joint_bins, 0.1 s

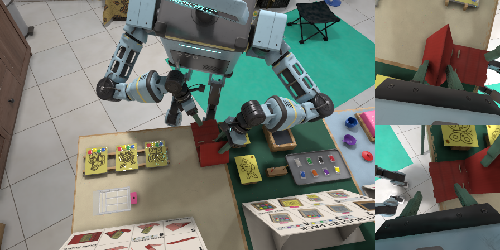R joints 77 21 -69 134 -130 85 -23, 326 45 42, 12 54 -83, 86 37 36, 80. L joints 84 53 -57 128 -110 78 -2, 456 160 66, 25 -38 -89, -92 -39 -10, 43. Torso joints 365. Base. Camera 946 73 969, -52 -6 -85, -21 98 6

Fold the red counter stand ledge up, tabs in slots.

126 129 126 124 126 124 125 111 128 128 128 128 128 128 128 79 128 128 128 128
